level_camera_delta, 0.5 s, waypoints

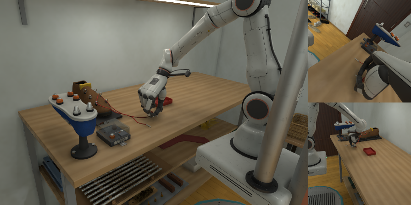R 19 433 902, 1 100 1, -65 1 -76, 0, tips 25 56 155, 27 77 157, 9 63 92, -14 60 82, -31 58 75. Base. Camera 445, 2 37 93, 100 -4 0

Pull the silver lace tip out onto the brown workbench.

R518513485500500501500t500503498i500498499m500500503r500499502l501499502 B500500500
